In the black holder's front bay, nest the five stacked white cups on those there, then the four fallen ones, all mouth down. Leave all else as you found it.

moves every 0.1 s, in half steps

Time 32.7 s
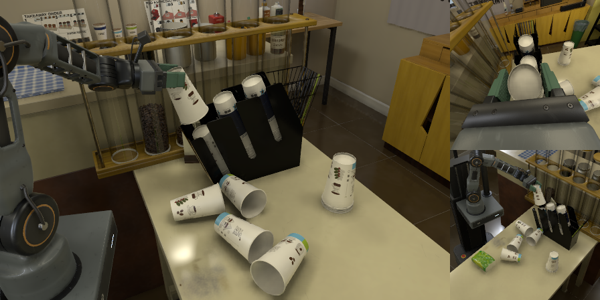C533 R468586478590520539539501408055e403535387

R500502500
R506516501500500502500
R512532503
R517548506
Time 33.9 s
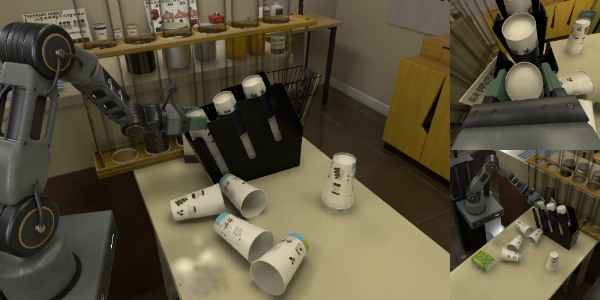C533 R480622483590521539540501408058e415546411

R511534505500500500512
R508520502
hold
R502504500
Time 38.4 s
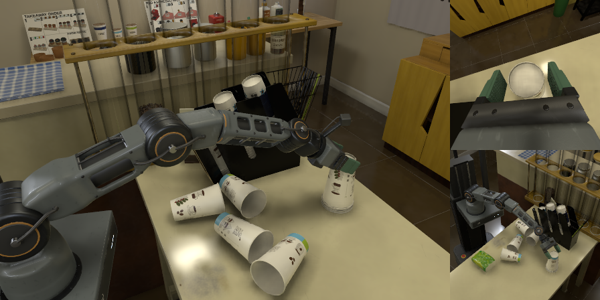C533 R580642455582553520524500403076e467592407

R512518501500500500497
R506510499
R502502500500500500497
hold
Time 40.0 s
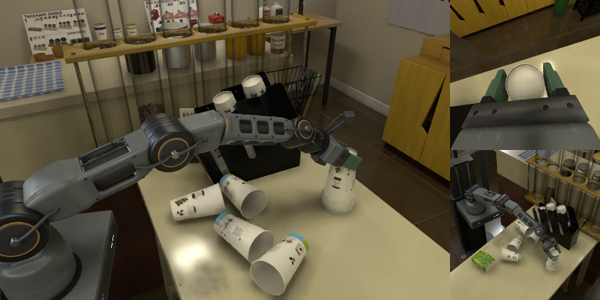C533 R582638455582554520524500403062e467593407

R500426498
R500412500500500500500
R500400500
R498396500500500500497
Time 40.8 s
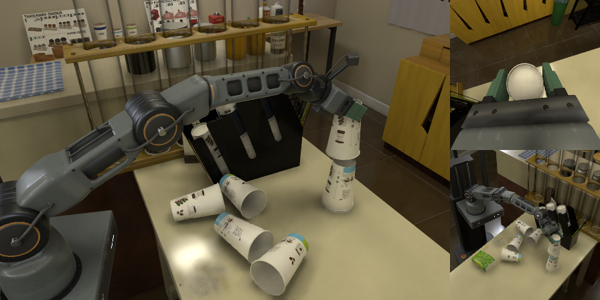C533 R577601456583552520523500403059e461577405

R428440521
R420444521500500498500
R414446520500498498500
R410446519499498496500
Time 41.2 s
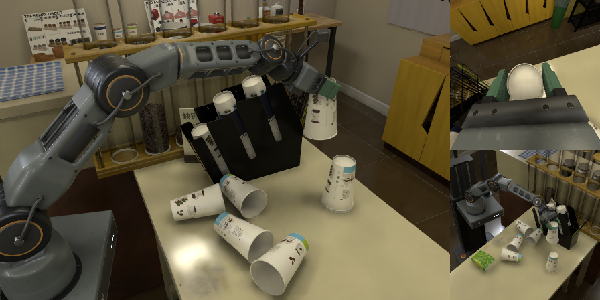C533 R563590460584550520523500403058e447559404

R408450519499500496497
R406454516501500496500
R405458514503498497500
R405460514501498494500
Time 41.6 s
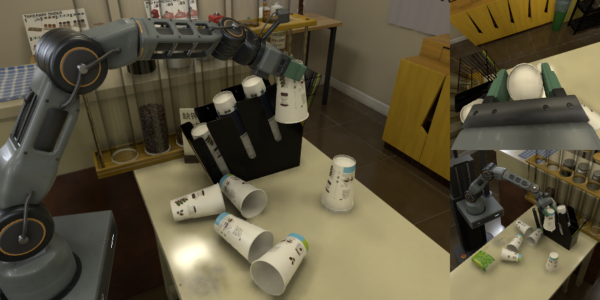C533 R539578464586546521524499403056e432546399

R402462516501498494500
R402466518504496493500
R398472517504496493497
R400480517504496493500
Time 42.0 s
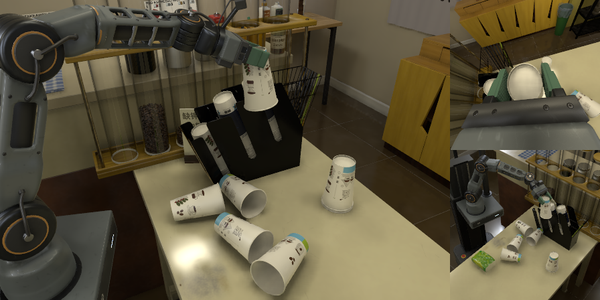C533 R517570467588540524527500404056e417539392

R399490521504496491500
R399502523505496489500
R400514525505494489500
R402524526504492491500
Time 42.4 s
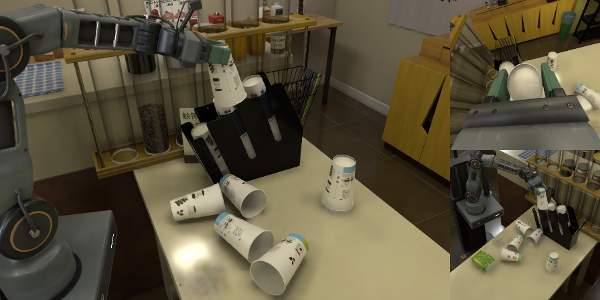C533 R495570471590532529530500405055e407536386

R406536527504492491500
R411544526505492489500
R423550524504492491500
R436548521504492493500
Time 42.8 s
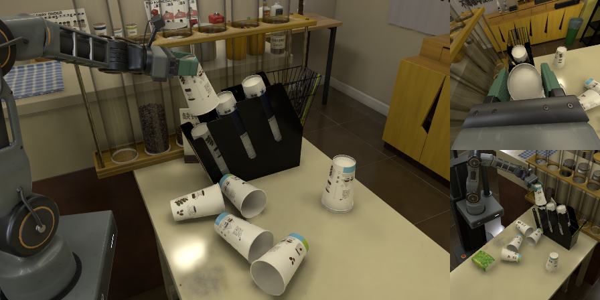C533 R476579476591524535536501407055e403535384

R451542516503492495500
R467534511501494496500
R485518505
hold
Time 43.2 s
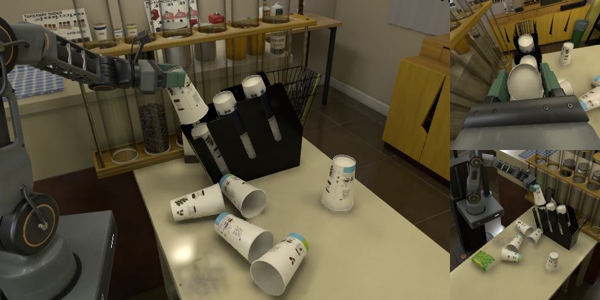C533 R468586478590521539540501408055e403535386

R500500500
hold
R500502500
R503516503
R509534504498500502500
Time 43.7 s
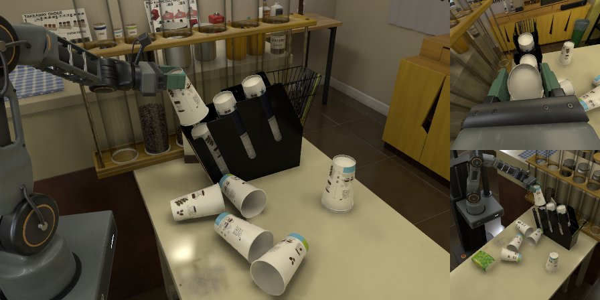C533 R468588478590521539540501408055e403536387

R517548508
R521558509
R525572509
R526582512
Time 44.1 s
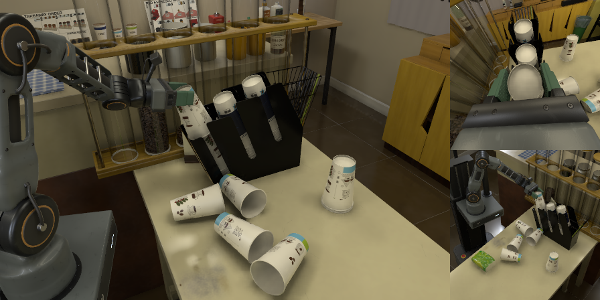C533 R473602480590522538539500408055e407538396

R528584512
R528582510
R525576509
R521562509
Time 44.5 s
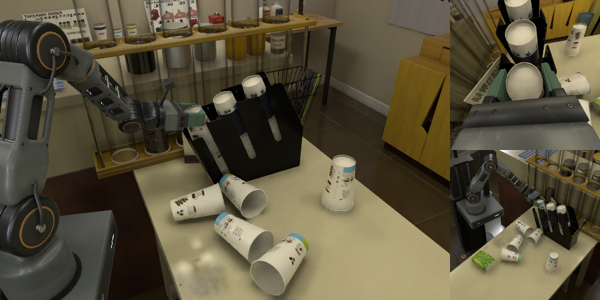C533 R478617482590521538539500408056e413544409

R515548505
R511536505498500502510
R507520504
R504508501500500500500
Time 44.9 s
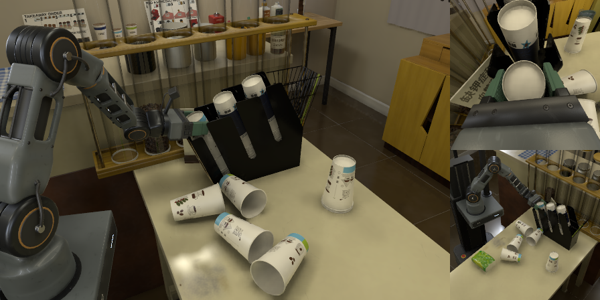C533 R480625483590522538539499408067e416548414

hold
R500498500
hold
hold
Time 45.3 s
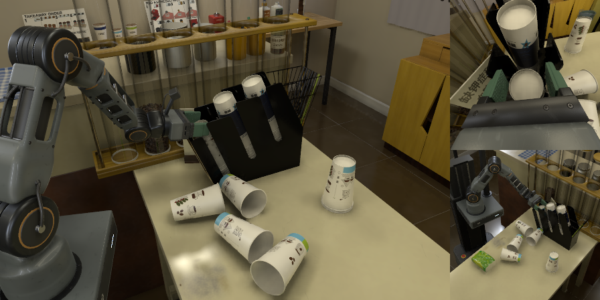C533 R481625484590522538539500408069e416549415

hold
hold
hold
R481486492
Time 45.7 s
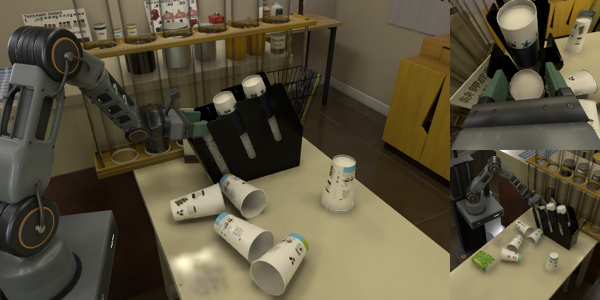C533 R480625483590522538539500408069e416548415

R467470481500500502510
R481452467496504507500
R511442457495508515500
R546440451494508517500
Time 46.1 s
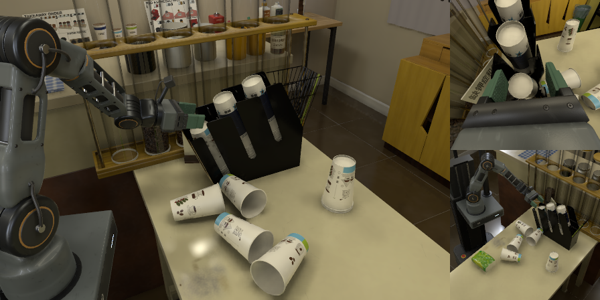C533 R479614476589529535536500407074e412542404

R569444447495508515500
R585452449495508513500
R592464453495508513500
R600480456493508513500
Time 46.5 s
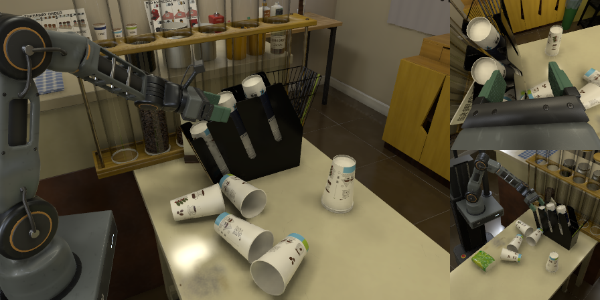C533 R498605465587540528531500405079e413538393

R603496461493508513500
R605510468495506511500
R604520474496506509500
R605528478496506509500
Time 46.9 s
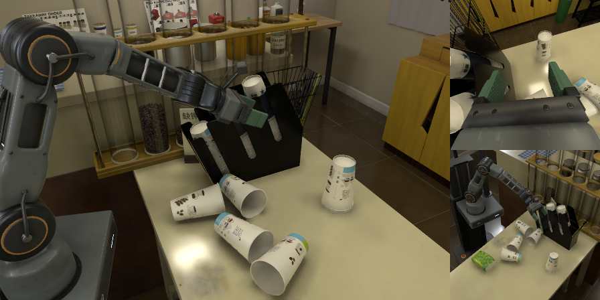C533 R521607459585548523526499404079e423542396

R606534484496504507500
R603538488499502506500
R603540488499502506500
R601544487499502504500
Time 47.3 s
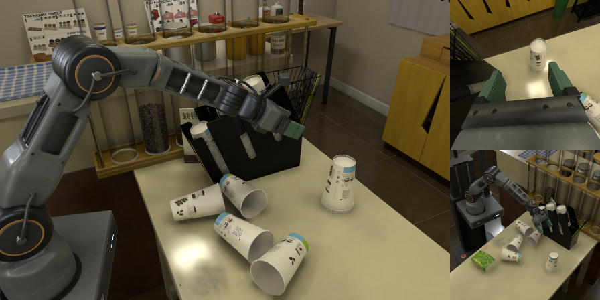C533 R544615456582553520525499403079e439551401

R599548489500502502500
R599552489
R595554488502502500500
R584558490
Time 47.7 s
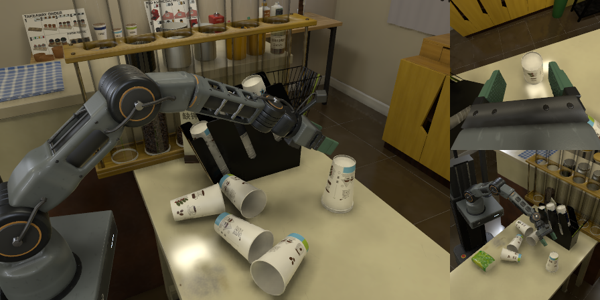C533 R563625454582553520524500403079e454566404

R571558495
R549550500
R532538503502500498500
R516522503
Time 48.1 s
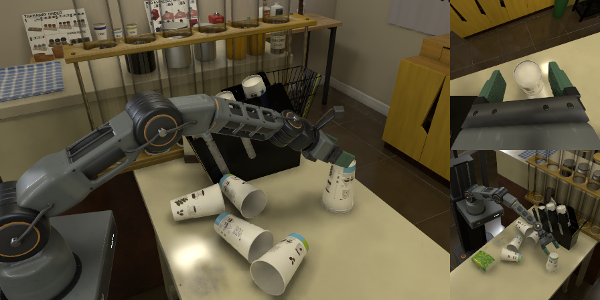C533 R575635454582553520524500403079e463581406

R503508503500500500500
R500500502
hold
hold
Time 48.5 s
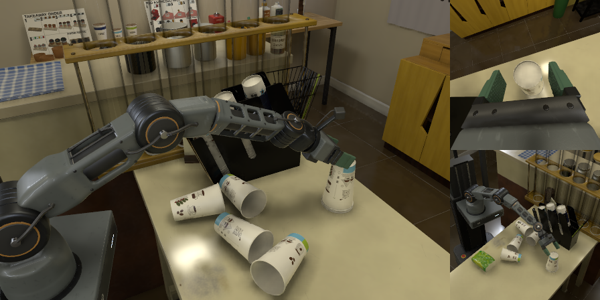C533 R575636454582553520524501403079e463582406

hold
hold
R510518502500500500497
R521534505
R526542504500500502500
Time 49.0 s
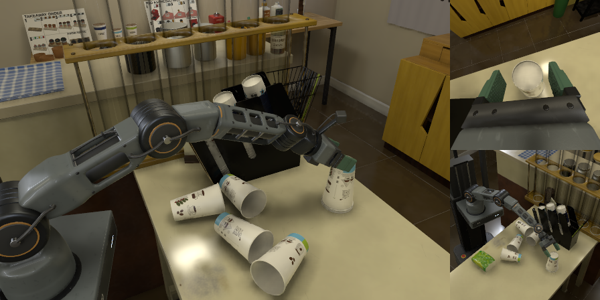C533 R577640455582553520524500403079e465587406

R524536503
R518526502500500500497
R514518503
R506508501500500500497
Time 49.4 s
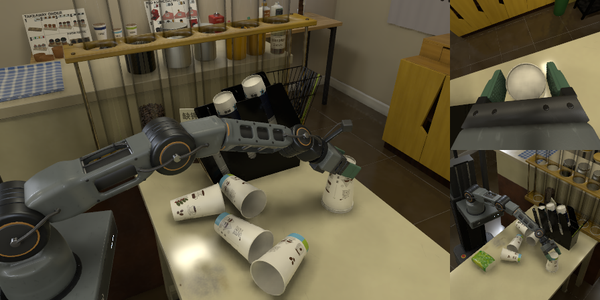C533 R581646455582554520524500403073e468597407

hold
R500498498500500498497
hold
R500500500500500500497
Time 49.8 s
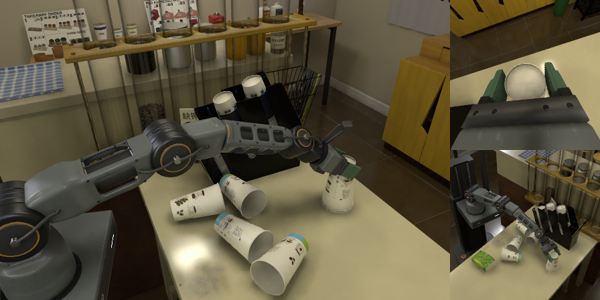C533 R582646455582553520524500403067e468597407

R500498500
R500494500
R500486500500500500497
R500480500
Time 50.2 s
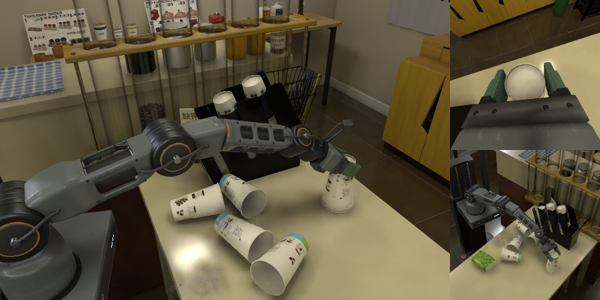C533 R582646455582553520524500403064e468597407

R500476500
R500484500
hold
R500500500500500500497
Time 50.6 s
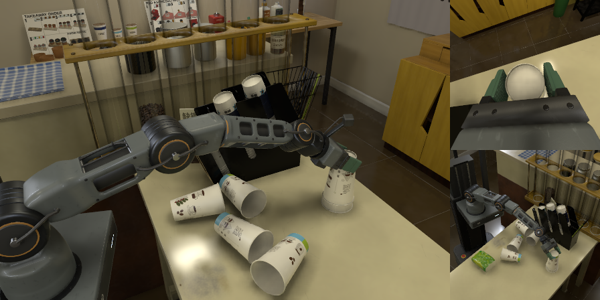C533 R582642455582553520524500403063e468595407

hold
R500496500
R500474500
R500448500
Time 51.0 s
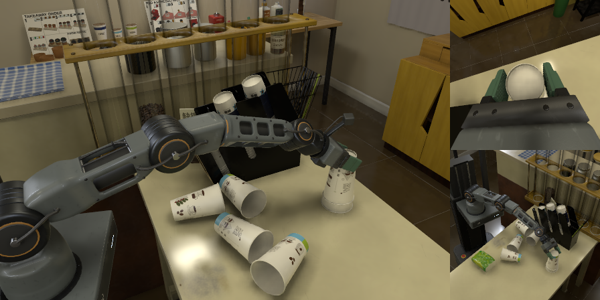C533 R582640455582553520524500403062e467594407

R500420498
R500404498500500500497
R498392500
R496392501
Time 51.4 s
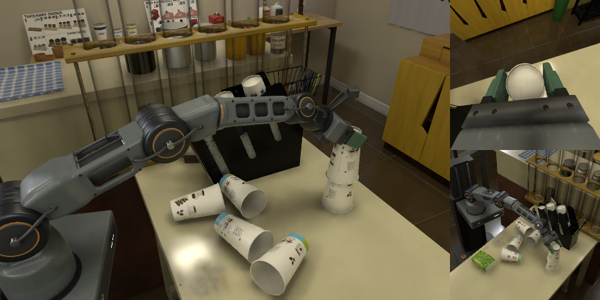C533 R582623455582553520524500403061e466587406

R485406503
R471424504498502498500
R450432512499502496497
R433438518499500496500
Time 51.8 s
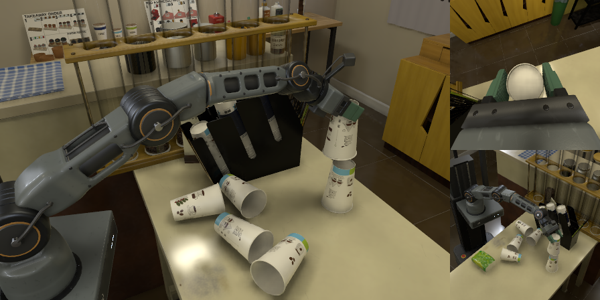C533 R575602457583552519523499403059e460575405

R418442519
R408444519498498498500
R402446518499498496497
R400448515499500496500
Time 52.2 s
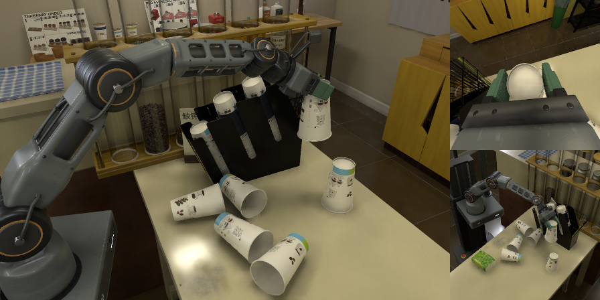C533 R556589460585549520524498403058e444556402

R399452513501498496500
R397456512501498496500
R395458512501498494500
R395460512501498494497
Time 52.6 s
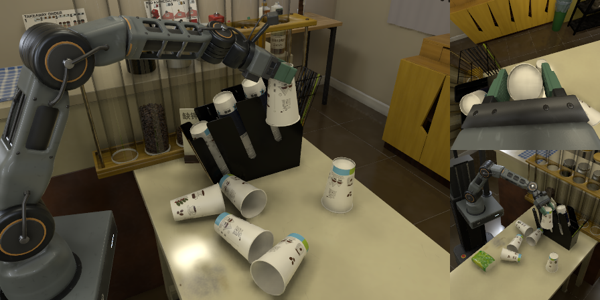C533 R536580462586546521525497403057e427543396

R395466510502496492500
R393470512502496492500
R392478515504496493500
R391488519504494491500
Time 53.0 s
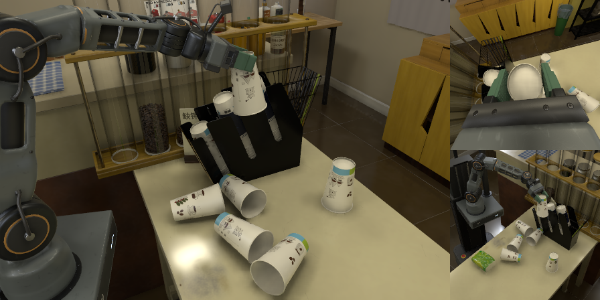C533 R510572465588540525528498404056e412537388

R391500523505494489500
R392512528506494489500
R396526535506492489497
R402538538506490489500
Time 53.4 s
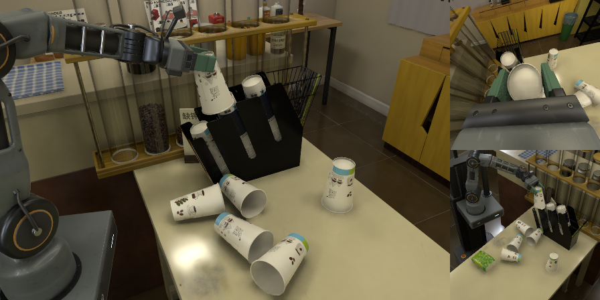C533 R486574470590531531533499406055e404535382

R416544537506490489500
R429548536506492489500
R447542529506494491500
R463532521503496495500
